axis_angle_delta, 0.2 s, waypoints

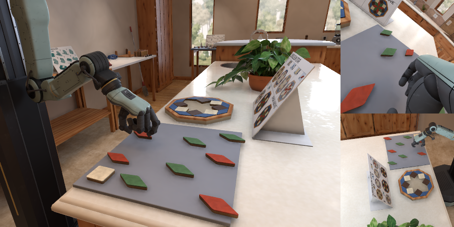R 448 -87 969, 1 1 -100, 99 -16 1, 34, tips 21 20 134, 21 93 136, 8 52 89, -14 48 79. Base. Camera 692 -722 1297, -20 91 -36, 98 20 -3

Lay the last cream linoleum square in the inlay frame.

position: -1.2 -4.5 0.0; rotation: -0.47 0.49 -0.73 0.7; gripper: 3.4; thumb: 0.0 0.0 0.0; index: 0.0 0.0 0.0; middle: 0.0 0.0 0.0; ring: 0.0 0.0 0.0
base: 0.0 0.0 0.0
